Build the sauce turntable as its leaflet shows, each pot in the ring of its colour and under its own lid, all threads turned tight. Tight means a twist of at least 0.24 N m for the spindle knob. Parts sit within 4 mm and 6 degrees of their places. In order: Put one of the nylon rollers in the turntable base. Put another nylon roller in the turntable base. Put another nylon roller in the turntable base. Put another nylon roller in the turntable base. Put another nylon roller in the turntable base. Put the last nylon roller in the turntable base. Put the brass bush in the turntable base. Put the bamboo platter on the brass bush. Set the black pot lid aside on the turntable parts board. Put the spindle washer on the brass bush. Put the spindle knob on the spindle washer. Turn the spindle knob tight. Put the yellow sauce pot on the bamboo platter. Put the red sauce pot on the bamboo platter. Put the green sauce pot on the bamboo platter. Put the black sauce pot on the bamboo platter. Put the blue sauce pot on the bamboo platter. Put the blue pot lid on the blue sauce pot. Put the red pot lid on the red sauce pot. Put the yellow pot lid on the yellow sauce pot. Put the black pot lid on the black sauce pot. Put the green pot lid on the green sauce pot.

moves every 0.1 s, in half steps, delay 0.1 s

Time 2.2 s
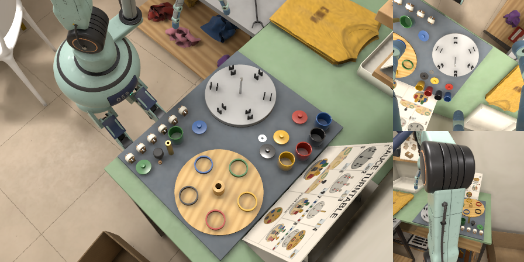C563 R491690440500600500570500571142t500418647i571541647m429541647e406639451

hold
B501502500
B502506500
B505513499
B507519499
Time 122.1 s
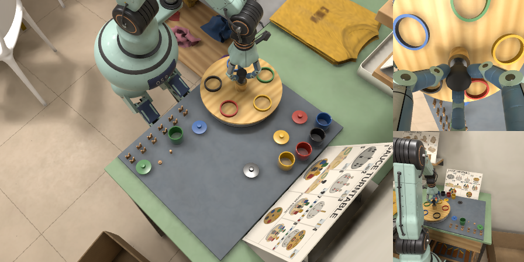C563 R523753428500600500489500401026t500479646i518511645m481510645e460643462

R501504498500616500500
R501504498500616500500
R501504498500616500500
R501504498500618500500
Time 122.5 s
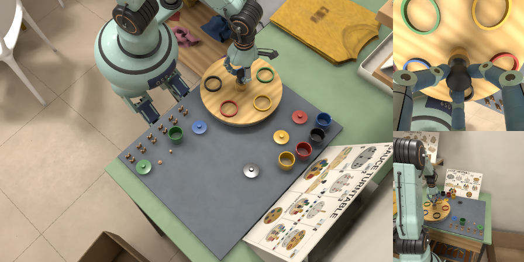C563 R524753428500600500417500445026t500480646i518511645m481510645e460643462

R501504498500618500500
R501504498499610502500
R501504498499568502500
R500504500500524500500
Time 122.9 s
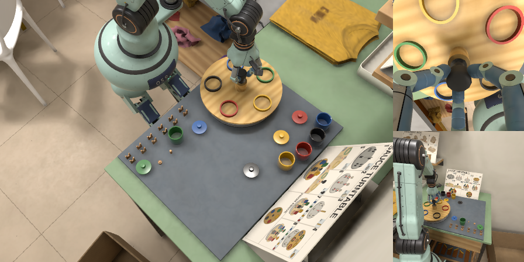C563 R524753428500600500402500522026t500480646i518511645m481511645e460643462

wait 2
Rt500515493i482489490m519488490
Rt500501500i499500500m501500500
Rt500498500i502501500m498501500
Rt500496500i503502500m497502500
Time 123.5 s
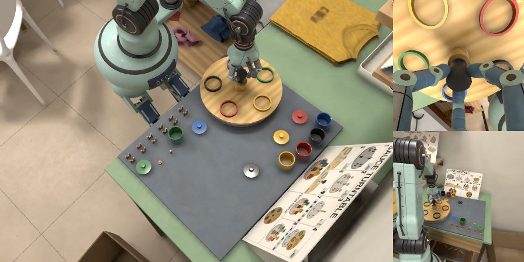C563 R524753428501600500404501526030t500478646i520512645m480512646e460643462

Rt500492500i506503500m494503500
Rt500490500i508504501m493504500
Rt500494500i505503501m495503500
Ri502501501m498501501
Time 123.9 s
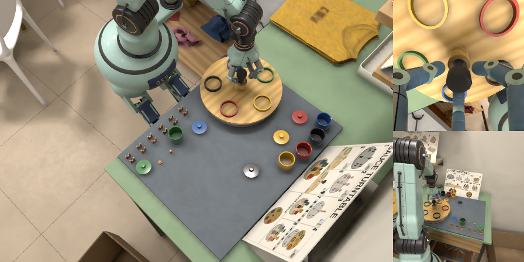C563 R524754428500600500404500526046t500469646i527516646m473515646e460643462

R500500500500474500500
R501500498500428500500
R500500500500394500500
R500500500500382500500
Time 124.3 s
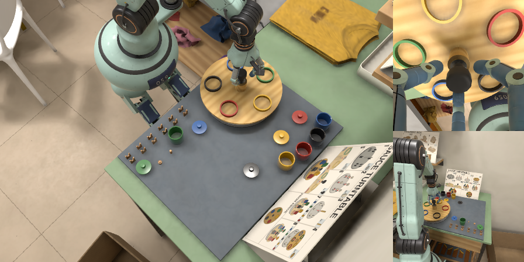C563 R524754428500600500402500480046t500469646i527516647m473516647e460643462

R500500500500382500500
R500500500500384500500
R500500500500384500500
R500500500500382500500
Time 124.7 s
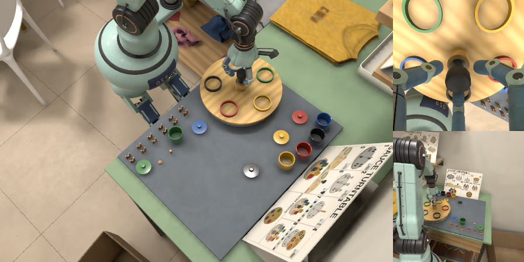C563 R524754428500600500454500411046t500469646i527516647m473516647e460643462

R500500500500382500500t500500501
R500500500500386500500
R500500500500386500500
R500500500500382500500
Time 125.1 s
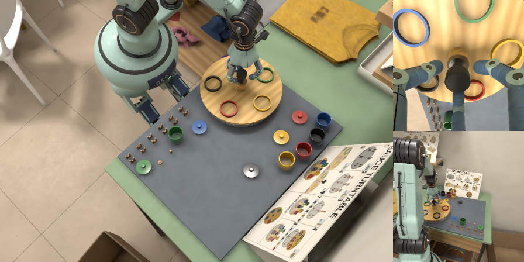C563 R524754428500600500541499409046t500469647i527516647m473516647e460643462

R500500500500384500500
R500500500500382500500
R500500500500384500500
R500500500499382502500
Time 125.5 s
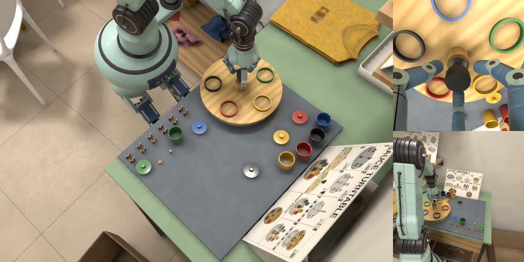C563 R524754428501600500597499474046t500469647i527516647m473515647e460643462

R500500500499382502500
R500500500500382500500
R500500500500382500500
R500500500500384500500
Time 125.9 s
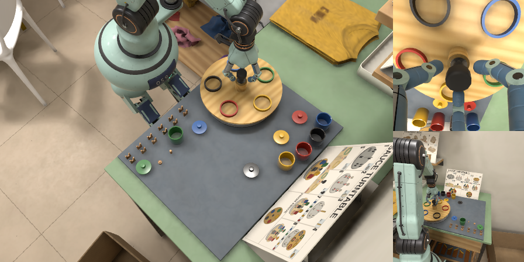C563 R524754428501600500581500559046t500469647i527516647m473515647e460643462

R500500500500382500500
R500500500500382500500
R500500500500384500500
R500500500500384500500
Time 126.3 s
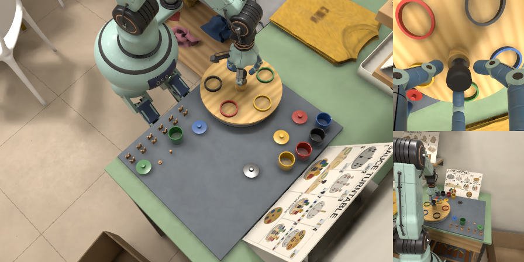C563 R524754428501600500505500600046t500469647i527516647m473515647e460643462

R500500500500382500500
R500500500500384500500
R500500500500408500500
R500500500500456500500
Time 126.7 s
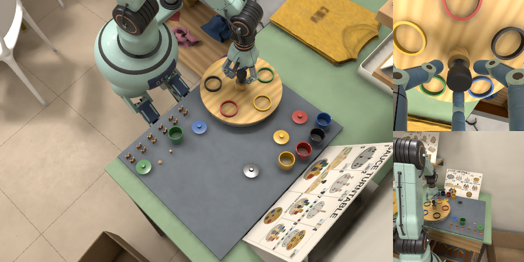C563 R524754428500600500431500572046t500469647i527516647m473515647e460643462

R500500500498488499500
hold
hold
Rt500506500i496497500m505497500
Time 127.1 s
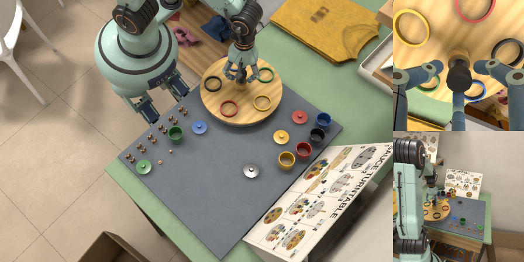C563 R524754428500600500427501568046t500469647i527516647m473515647e460643462

hold
Rt500506500i496498500m505497500
Rt500506500i496498500m505497500
Rt500506500i496498500m505497500
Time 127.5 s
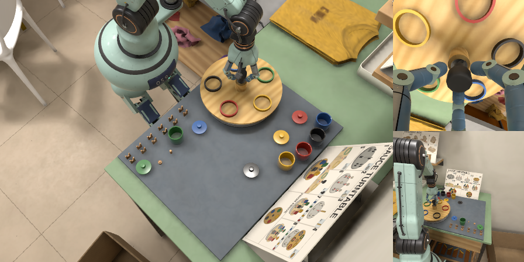C563 R524754428500600500427501568034t500476647i522513647m479512647e460643462

Rt500506500i496498500m505497500
Rt500502499i499500500m502499499
Rt500513494i486492493m516491492
Rt500523487i472484482m529483481
Rt500531481i464479472m537479471
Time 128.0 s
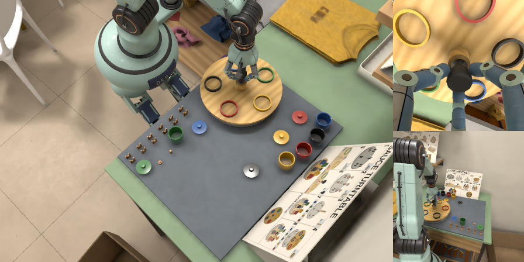C563 R524754428500600500427501568027t500480647i520511646m481511647e460643462

R500500500500528500500i465480474m536479472
R498500499500574500500t500524487i471483481m530482479
R498498499500606500500t500521489i474485484m526484483
R500500500500616500500t500522488i473485483m528483481
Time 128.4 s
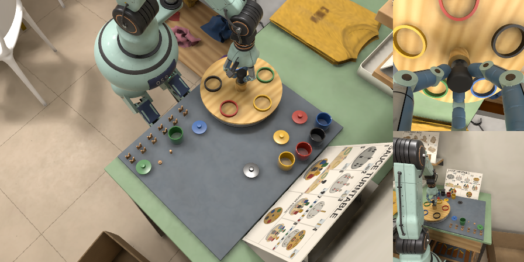C563 R524754428500600500467500594027t500480646i520511646m482511646e460643462

R500500500500618500500t500525486i469483479m531482478
R500500500500616500500t500528484i466481476m534480475
R500500500500618500500t500529483i465480474m535479473
R502500501500618500500
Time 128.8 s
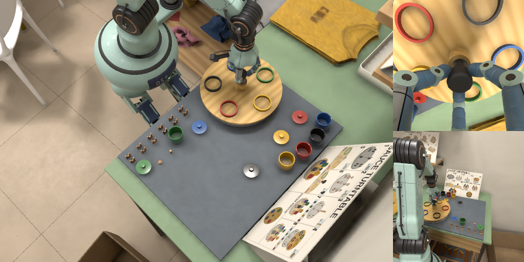C563 R523754428500600500553500585026t500480646i520511646m482511646e460643462

R502500501500616500500i465481474
R502500501500618500500
R502500501501618498500
R504500502501616498500
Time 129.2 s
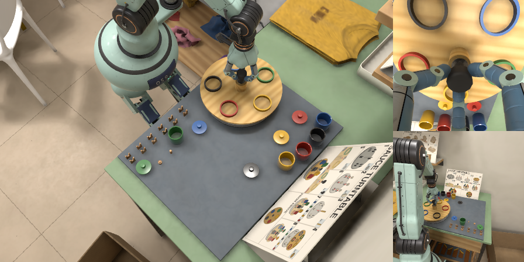C563 R523754428500600500599500512026t500480646i520511646m482511646e460643462

R504500502500616500500
R504500500500618500500
R504500500500618500500
R504500500500618500500
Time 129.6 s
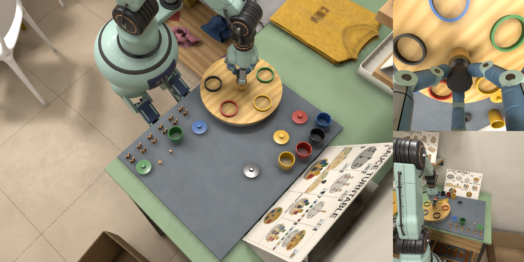C563 R523754428500600500572500430026t500480646i520511646m482510646e460643462

R505500498498616499500
R503500497498620499500
R503500497499618497500
R503500497501618498500
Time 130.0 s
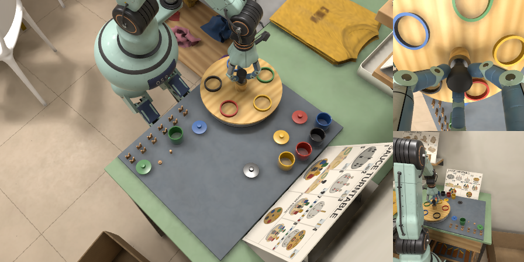C563 R523754428500600500491500400026t500480646i519511646m482510646e460643462

R503500497500618500500
R502500496498616499500
R502500496498618499500
R502500496500616500500
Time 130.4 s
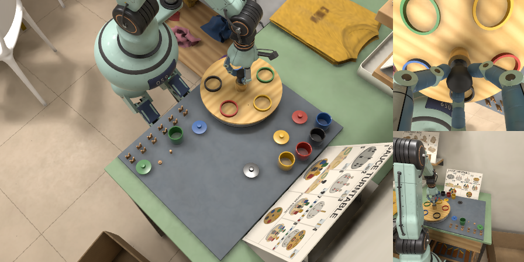C563 R524754428500600500417500445026t500480646i519511646m482511646e460643462

R502500496500618500500
R499500497500616500500
R499500497500592500500
R499500497499544502500
